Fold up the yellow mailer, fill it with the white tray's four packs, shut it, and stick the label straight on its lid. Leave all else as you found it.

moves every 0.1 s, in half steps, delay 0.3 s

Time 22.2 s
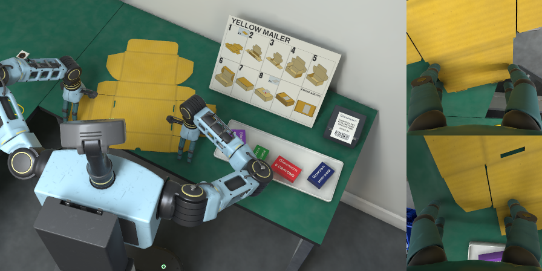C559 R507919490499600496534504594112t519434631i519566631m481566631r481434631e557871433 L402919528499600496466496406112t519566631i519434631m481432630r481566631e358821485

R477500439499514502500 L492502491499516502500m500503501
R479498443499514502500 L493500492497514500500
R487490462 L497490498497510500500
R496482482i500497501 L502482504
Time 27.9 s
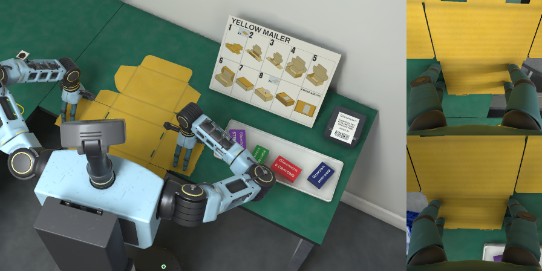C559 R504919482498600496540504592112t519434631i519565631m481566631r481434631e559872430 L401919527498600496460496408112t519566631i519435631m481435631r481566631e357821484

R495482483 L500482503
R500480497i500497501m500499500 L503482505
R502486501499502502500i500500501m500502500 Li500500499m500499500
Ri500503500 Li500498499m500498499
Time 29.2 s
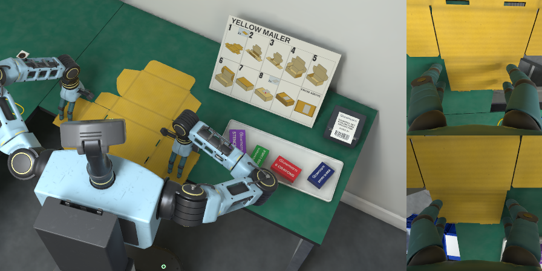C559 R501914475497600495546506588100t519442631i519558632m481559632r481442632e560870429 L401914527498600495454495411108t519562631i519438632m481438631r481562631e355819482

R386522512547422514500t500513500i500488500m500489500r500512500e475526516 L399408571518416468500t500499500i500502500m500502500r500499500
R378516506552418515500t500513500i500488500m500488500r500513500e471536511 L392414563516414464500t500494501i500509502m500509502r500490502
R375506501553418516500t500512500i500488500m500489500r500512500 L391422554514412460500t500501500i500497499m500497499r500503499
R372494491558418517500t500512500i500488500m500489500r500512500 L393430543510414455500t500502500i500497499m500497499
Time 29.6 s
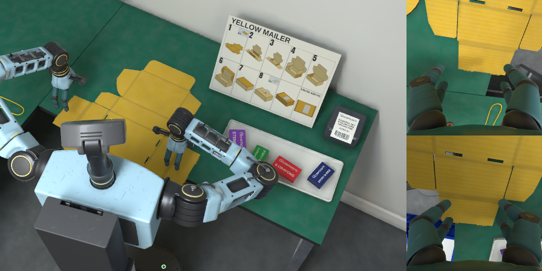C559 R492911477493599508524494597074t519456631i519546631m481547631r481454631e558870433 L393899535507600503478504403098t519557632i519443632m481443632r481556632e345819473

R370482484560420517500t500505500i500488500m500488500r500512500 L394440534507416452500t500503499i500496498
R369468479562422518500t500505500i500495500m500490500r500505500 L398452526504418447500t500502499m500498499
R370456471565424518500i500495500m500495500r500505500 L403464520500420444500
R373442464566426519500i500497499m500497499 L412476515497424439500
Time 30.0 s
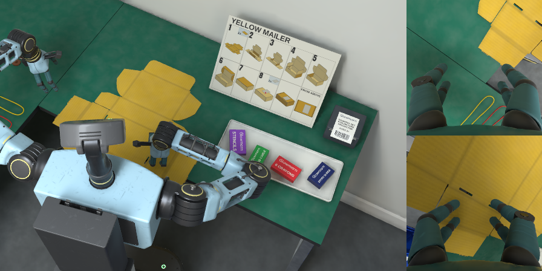C559 R472912478478593529484467593045t519471631i519533631m481535631r481467631e554875435 L377887544524596517525511404098t519557632i519443632m481443632r481556632e334826462

R381434457566432519500t500507498i500487497m500489497r500512497 L421486509492426435500
R413446465550450517500t500503499i500495499m500494499r500505499 L434498507490432431500
R449466475t500499500i500501500m500500501r500499500 L445508505487436429500
R479484488513486506500i500505501m500504501 L461516508485442425500
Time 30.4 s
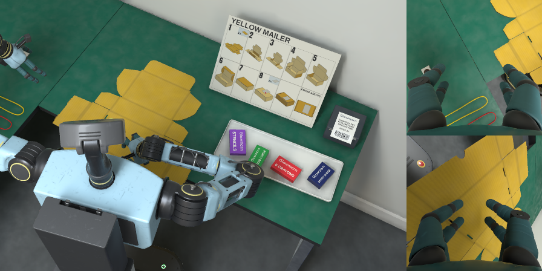C559 R452905475456578545456438565036t519474631i519527631m481527631r481473631e549878437 L362881548542585531563497422100t519558631i519442631m481442631r481558631e328840454

R492492494506494502500t500497501i500504501r500496501 L475526509481446421500
L494532511477454419500e504544488
Re502494504 L512536514474458416500e507544498
R501500498 L531538519473466415500e518562509
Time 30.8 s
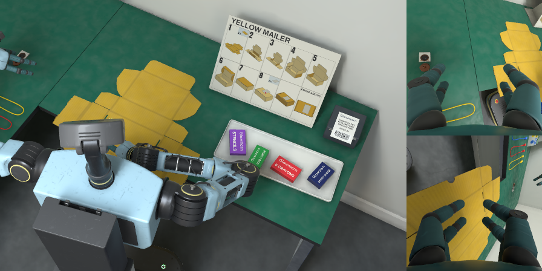C559 R443900472444567549450426545033t519475631i519525630m481524631r481475631e548879438 L355882550560568542578464448100t519558631i519442631m481442631r481558631e327852450

L550536524472472412500e530582516
L575534528471480411500e546602529
L598528534469488410500e563610539
L624520536466498410500e577606551
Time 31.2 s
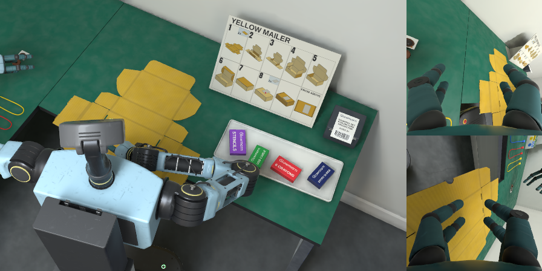C559 R443899472444567549450426544035t519474631i519526631m481526631r481475631e548878438 L356887552575545549562427472100t519558631i519442631m481442631r481558631e329861450

L636510538466504414500e588598556
L610502528475506437500
L569498516486506463500
hold
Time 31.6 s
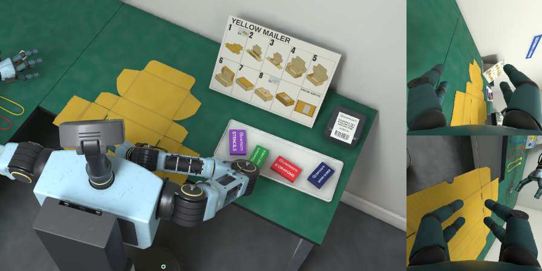C559 R443899472444567549449426544035t519474631i519526631m481526631r481475631e548878438 L370891557586515549522403490100t519558631i519442631m481442631r481558631e339877456

hold
hold
hold
hold
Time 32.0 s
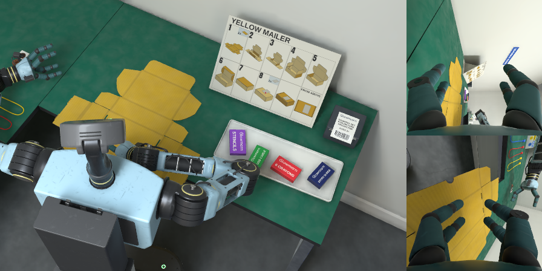C559 R443899472444567549450426544035t519474631i519526631m481526631r481475631e548878438 L382891560589500546501400498100t519558631i519442631m481442631r481558631e345881460

hold
hold
hold
R503500500
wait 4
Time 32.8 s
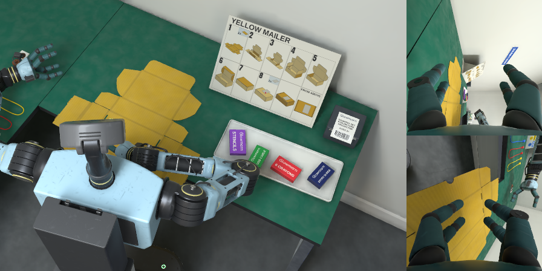C559 R443900472444567549450426544035t519474631i519526631m481526631r481475631e548878438 L382891560589500546501400498100t519558631i519442631m481442631r481558631e345881460

B499502497
B495507487
B490514473
B485522458
R497498495 B481530446
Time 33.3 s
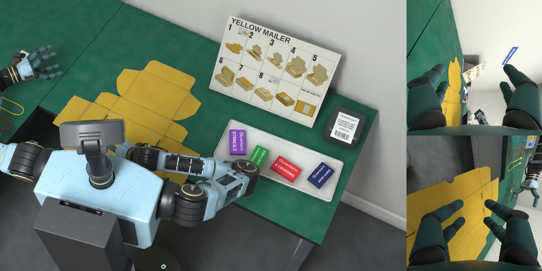C559 R443900472444567549450426544035t519474631i519526631m481526631r481475631e548878436 L382891561589500545501400498100t519558631i519442631m481442631r481558631e345881461

B478536436
B476540428
B474542423
B473543422
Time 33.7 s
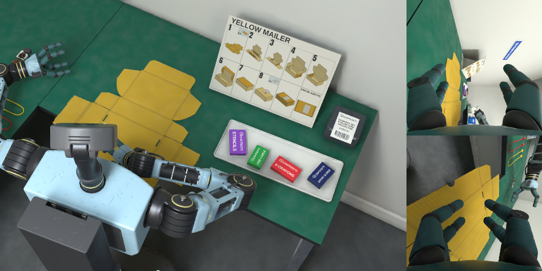C559 R442899468451567556456426550035t519474631i519526631m481526631r481475631e539878417 L393891564594500534501400498100t519558631i519442631m481442631r481558631e342881471

B474542424
B476539429
B479535436
B482529446
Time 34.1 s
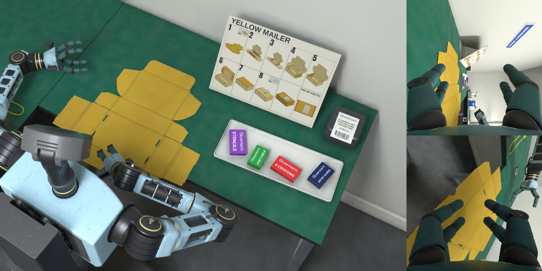C559 R437899462464567565468426559035t519474631i519526631m481526631r481475631e522878391 L410891566599500512500400498100t519558631i519442631m481442631r481558631e341881486

B485522458
B490515473
B495507488
hold
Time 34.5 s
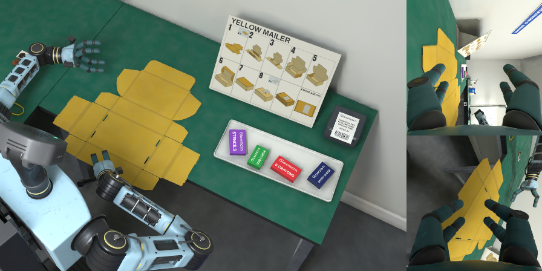C559 R433900458476567570478426563035t519474631i519526631m481526631r481475631e506878374 L425891566600500495500400498100t519558631i519442631m481442631r481558631e343881498

hold
hold
hold
hold
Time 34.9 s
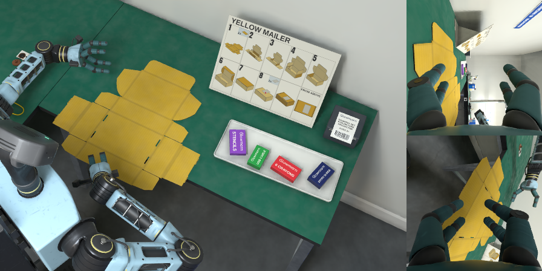C559 R432900458478567571481426564035t519474631i519526631m481526631r481475631e503878372 L427891565600500492500400498100t519558631i519442631m481442631r481558631e343881499

hold
hold
R492534501506502502500 L502524494
R483568505510504503500 L505550491
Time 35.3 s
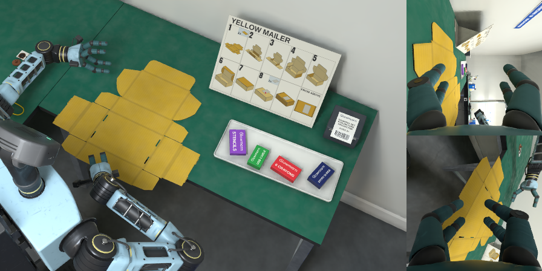C559 R432900458478567571481426564035t519474631i519526631m481526631r481475631e503878373 L427891565600500492500400498100t519558631i519442631m481442631r481558631e343881499

R475596509515504504500 L505570491
R474606510518504504500 L503570492
R475594516516504505500 L502550494
R481576524513506503500
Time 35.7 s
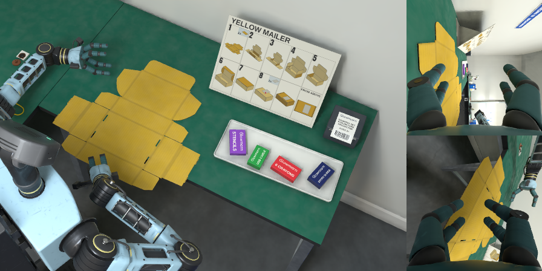C559 R431907459479564574483423562035t519474631i519526631m481526631r481475631e501883370 L428897564600500492500400498100t519558631i519442631m481442631r481558631e345883499

R490546535509506502500
R500522546504506501500e484512530
R505492545
R508468539500504500500
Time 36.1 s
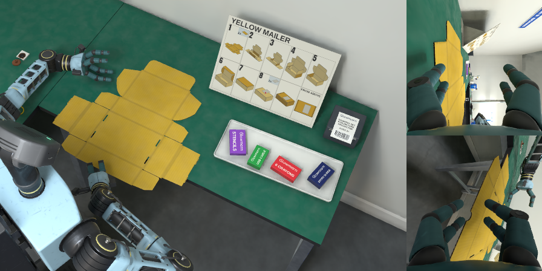C559 R428919463480558579485419556035t519474631i519526631m481526631r481475631e494890367 L428903564600500492499400498100t519558631i519442631m481442631r481558631e348885498

R506442525
R503420515
R503404510
R502396507e519464543
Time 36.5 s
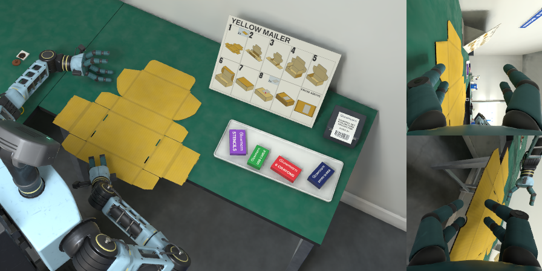C559 R428917469481558579487418556035t519474631i519526631m481526631r481474631e494890373 L428903564600500492500400498100t519558631i519442631m481442631r481558631e348885498

R505392509r500501500
R507390511 L502498497
R507392513 L519498489
R506400512 L535498482
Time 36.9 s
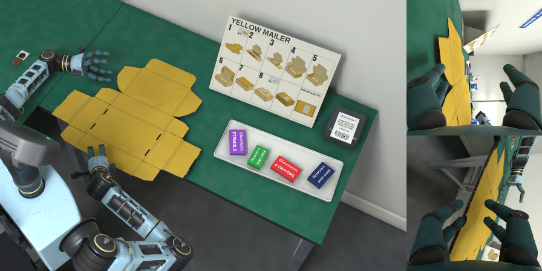C559 R429902471482558579487418556035t519474631i519526631m481526631r481474631e497885379 L428903564600500492500400498100t519558631i519442631m481442631r481558631e348885498

R505428509 L551498474
L558498472500498500500
R503480500 L559498470
L560498469
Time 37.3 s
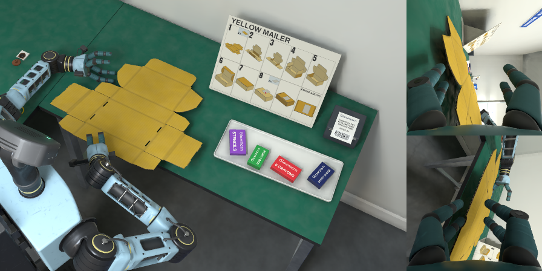C559 R430887473482558579487419557035t519474631i519526631m481526631r481474631e498879386 L432903562600500492500400498100t519558631i519442631m481442631r481558631e349886498

R500496497r500502500 L560498469500500500500
L559498470
L543498478
hold
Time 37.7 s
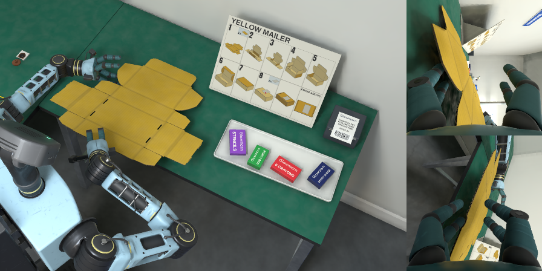C559 R430885474482558579487418556035t519474631i519526631m481526631r481474631e499878387 L441903558600500492500400498100t519558631i519442631m481442631r481558631e351889496

hold
hold
hold
R496536492
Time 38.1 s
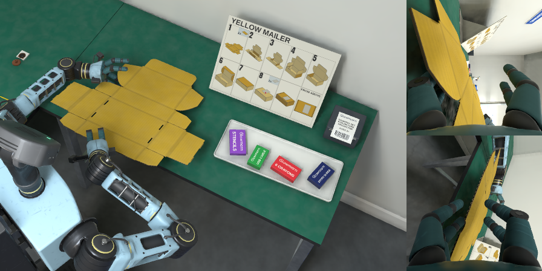C559 R430885474482558580487418556035t519474631i519526631m481526631r481475631e498878387 L447903556600500492500400498100t519558631i519442631m481442631r481558631e352890495

R494574485
R490608480e490542449
R492624478e487544442
R492626481r500500499e485542445
R494624482e484540449
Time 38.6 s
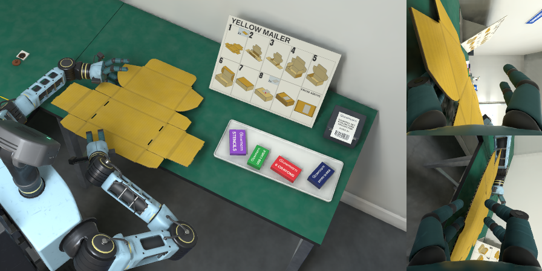C559 R430891473482558580487418556035t519474631i519526631m481526631r481475631e497882383 L447903556600500492500400498100t519558631i519442631m481442631r481558631e352890495

R493610479e485534455
R493592469500498500500
R491558453498496499500
R491520437496494499500r500500501 L500496497
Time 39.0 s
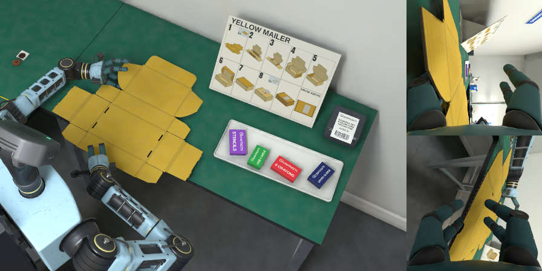C559 R429910471482558580487418556035t519474631i519526631m481526631r481475631e495888375 L447903556600500492500400498100t519558631i519442631m481442631r481558631e352890495

R498470445494492498500
R509434466493494499500
R524422511493498499500
R538430555493504499500e523458561
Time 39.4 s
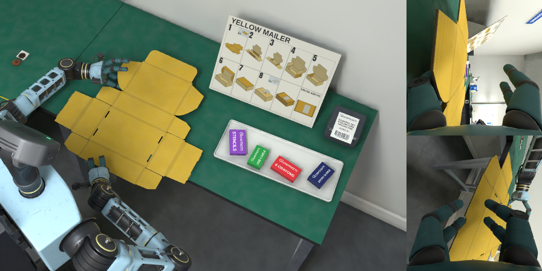C559 R428918464480558579486419557035t519474631i519526631m481526631r481475631e495889368 L447903556600500492500400498100t519558631i519442631m481442631r481558631e352890495

R550452598494510498500e510462581
R560472628494516498500e498468590
R564486645497518498500e485472593
R568492650498520499500
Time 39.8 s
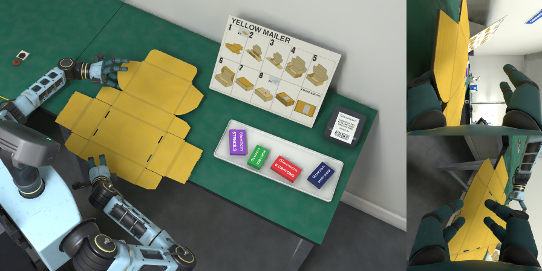C559 R431908466480561576485421560035t519474631i519526631m481526631r481475631e499884375 L447903556600500492500400498100t519558631i519442631m481442631r481558631e352890495

R566498646498520499500
R560506634498518499500 Lm500501500
R545522599498514499500 L499498494
R529538561 L497498490
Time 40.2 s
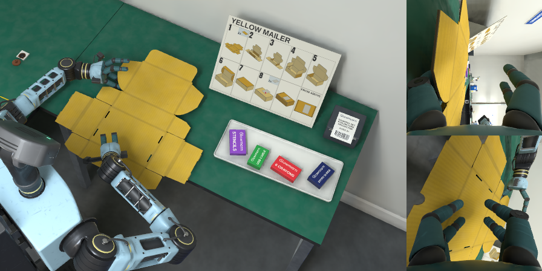C559 R441906488488564576490423563035t519474631i519526631m481526631r481475631e496880389 L447903556600500492500400498100t519558631i519442631m481442631r481558631e352890495

R515552530 L494496488501502498500
R505556509 L494496485
R502544501 L496496489
hold
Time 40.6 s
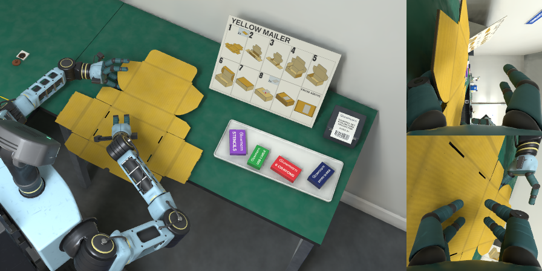C559 R448910503493565576494424564035t519474631i519526631m481526631r481475631e492879396 L446903555600500492500400499100t519558631i519442631m481442631r481558631e351890495

Rr500496500
Rr500493501 L500498497500500500500
Rt500495501r500492501
Rt500493502r500490502 Lm500503501
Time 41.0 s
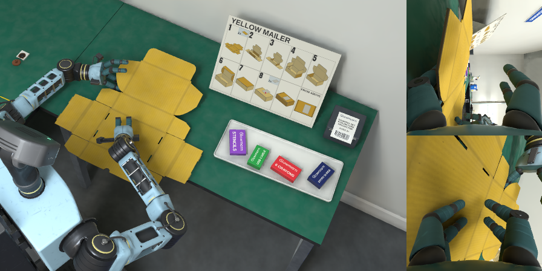C559 R448915503493564576494423564031t519478630i519526631m481526631r481480630e491881395 L446903554600499491499400498100t519558631i519442631m481440630r481558631e351890495

Rr500489502
Rt500492502r500488502 L501496498501500498500t500494500i500506500r500495500
Rt500491502r500487502 L502488497509504495500t500488500i500512500m500502501r500489500
Rt500490502 L503478492520510488500t500488500i500512500r500489500
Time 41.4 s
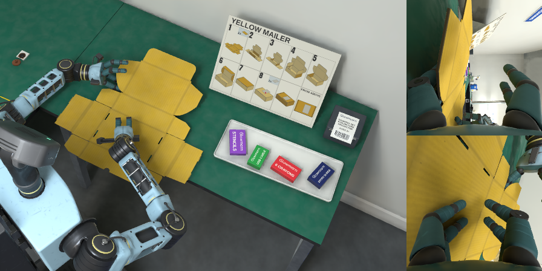C559 R448915504493565576494424564031t519479630i519526631m481526631r481480630e491881396 L446903554600499491499400497100t519558631i519442631m481440630r481558631e351890495

Rt500490503r500486503 L499468476535520484500t500488500i500512500r500489500e517492514
Rt500490503r500486503 L492462458550532481500t500488500i500499500r500489500
Rt500489503r500485503 L481462440563542481500t500488500i500498500r500489500
L473464428573548478500t500488500m500502501r500489500
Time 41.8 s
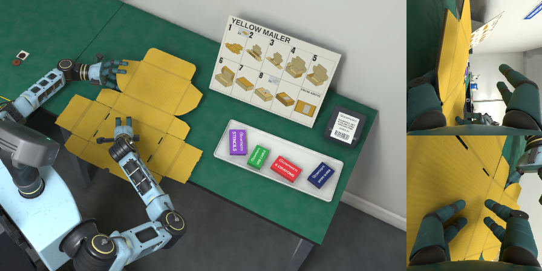C559 R448915504493564576494424564032t518477630i519526631m481526631r481478630e491881396 L446901553599496488495400492080t519547631i519451631m481439630r481549631e353890495

Rr500486502 L468472421578550475500t500488500r500489500
Rt500490501r500486501 L463478418585550470500t500489500r500488500
L460486415596552466500t500495500m500502501r500488500
Rt501490501 L460492415604554465500t500496500r500494500
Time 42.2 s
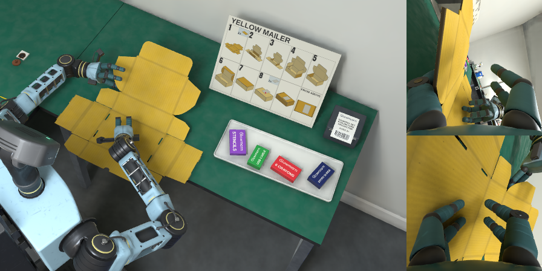C559 R448915504493564576494423564034t518476631i519526631m481526631r481476631e491881396 L443896545594494467481409463068t519533631i519449631m481439630r481537631e354888497

Rt501490501 L462504419609556468500m500501500r500494499
Rr500486501 L464514429607556474500t500494499i500512502m500510502r500492498
Rt500489501 L466528446596552484500t500487496i500526501m500523503r500481494e485476516
L471534462583542491500t500481492i500539497m500537501r500472488e480478512
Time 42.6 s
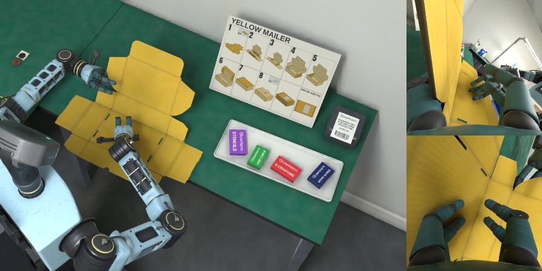C559 R448915504493564576494423564034t518475631i519526631m481526631r481475631e491881396 L437894532582502442454442433062t519525631i519446630m481440631r481526632e353887498

L479532481560514486500t500483492i500538494m500535498r500474487e464494494
L487526494537486476500t500484494i500533491m500531493r500478489
Rt501489502 L492522504520466465500t500516507i500502501m500504498r500522509
L495524506510456462500t500520508i500493504m500503498
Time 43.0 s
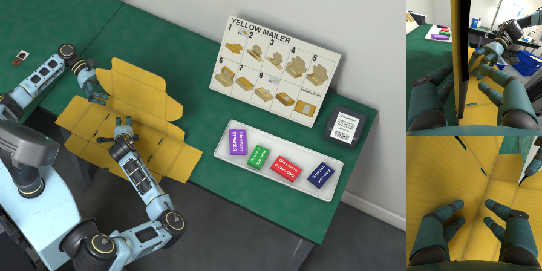C559 R448915504493564576494423564034t518475631i519526631m481526631r481475631e491881396 L432899524567527431432483428024t519509626i519470631m481463634r481506625e349884500

Rr500486501 L499546507507454472500t500524507i500490504m500501499r500533511
L506564505506454487500t500509502i500493503r500515504
L514568498503450500500t500502500r500504501
L521558493502444507500i500499500
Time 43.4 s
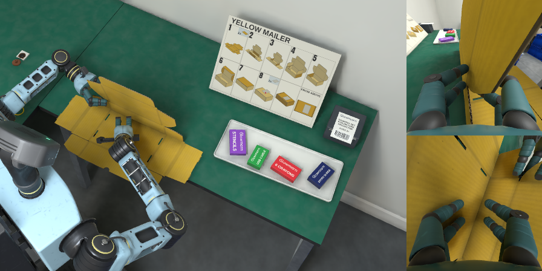C559 R448915504493564576494423564035t519475631i519526631m481526631r481474631e491881396 L431903524580523445443504418024t519519630i519478631m481476631r481515630e341890491

L519544492501450508500i500501499r500498499
L514536496501460508500t500499500i500503499
L507532498501474508500i500505499m500503500
R499510494t500489501 L503530500501486508500i500506499
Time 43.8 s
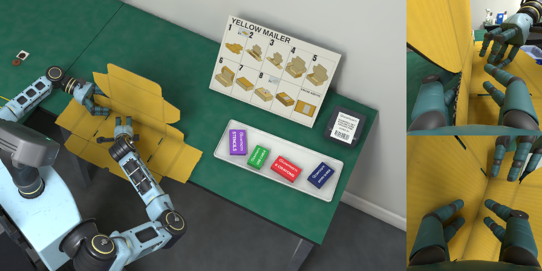C559 R448915504493564576494423564035t519475631i519526631m481526631r481474631e491881396 L433912525592523468465507407036t519524631i519472633m481476631r481524632e336894481

R493488479e509494492 L503524500i500506498
R485468458500498500500e520492480 Li500506498
R474460416502492501500e536496452 Li500506498r500500501
R463462379504484501500t500505499i500496499m500496499r500505499e546502422 Li500507498
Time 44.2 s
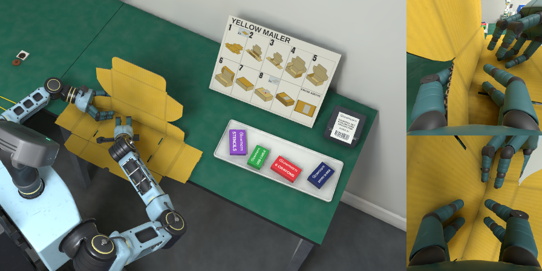C559 R448915504493564577494423564035t519474631i519526631m481526631r481474631e491881396 L435916525594527480478507403034t519523631i519473632m481478631r481523631e334895477

R455470350506478502500t500518496i500485496m500485496r500523495 Li500507498
R450478336506474502500t500526493i500474491m500474491r500536490 Li500507499m500501500
R450480331506472502500t500524492i500471487m500471487r500536486 Li500508499
R450482336503472502500t500494502i500512503m500511503r500493502
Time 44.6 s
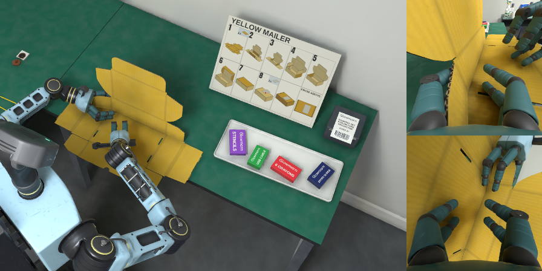C559 R443909488489563577490422562033t519472631i519522630m481522630r481470631e497881386 L435916525594527480478506403033t519523631i519474631m481478631r481523630e334895478

R463486379i500521507r500482506 Li500508498r500501502
R476492427 Li500508498m500500499
hold
R495500491500496500500 Li500508498
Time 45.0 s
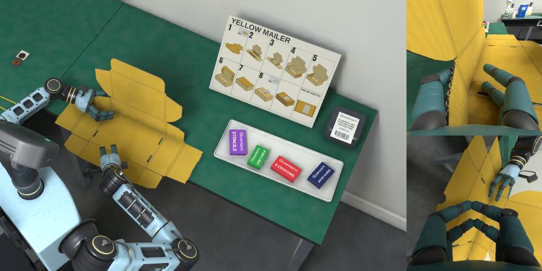C559 R436906464478560577483420558017t519481630i519514628m481515628r481484629e502881369 L435916525594527480478506403031t519523631i519476631m481478631r481522630e334895478

R500500500500498500500t500499500
R502500501 Lm500500501
R502506501m500501500
R497536500503500502500e494512485 Li500508498r500502502
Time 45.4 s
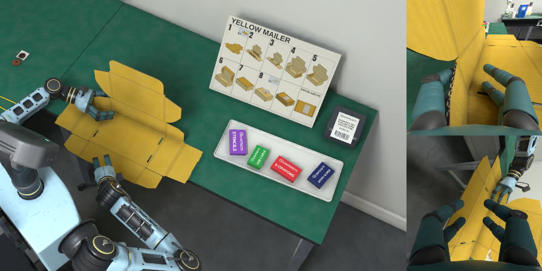C559 R434906460476560576482420557033t519475631i519525631m481524631r481475631e502881366 L434916525594527480478506403031t519523631i519476631m481477630r481522631e334895478

R492570501509500505500e482528471
R482588504513498506500e470540467
R474588510513498506500 Lr500503501
R461562523513496506500
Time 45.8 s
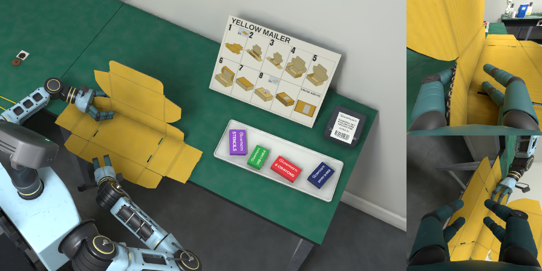C559 R434908460476559577482420557034t519474631i519525631m481525631r481475631e501883364 L434916525594527480478506403030t519523631i519477631m481477631r481522631e334895478

R452536539513494506500
R445514548513494506500
R444504552515494507500
R442500554515494507500
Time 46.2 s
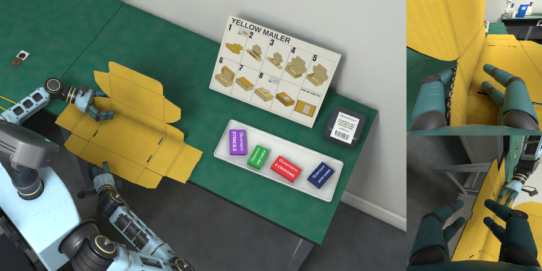C559 R429919462473553580484415550035t519474631i519525631m481525631r481475631e496889363 L434916525594527480478506403030t519523631i519477631m481477631r481522631e334895478

R442498554515494507500 Lr500503502
R441498555513494506500
R445496554513494506500 Lr500504502
R459486539510496503500e470512538 Li500506498
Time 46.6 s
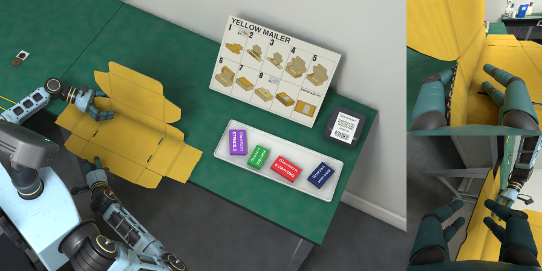C559 R421920469469546583485411543035t519474631i519525631m481525631r481475631e489895369 L434916525594527480478506403030t519523631i519477631m481477631r481522631e334895478

R477472523
R491462511 Lr500504501
R499456507
R504450511
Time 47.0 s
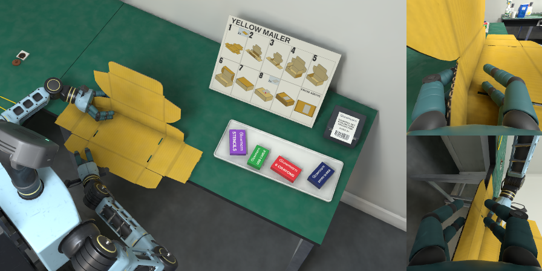C559 R413919477466540585485408537035t519474631i519525631m481525631r481475631e484898375 L434916525594527480478506403029t519523631i519477631m481477631r481523631e334895478

R508444519r500504499 Li500506498
R513442528r500508499
R519444540r500511499 Lr500504502
R526450551r500514498
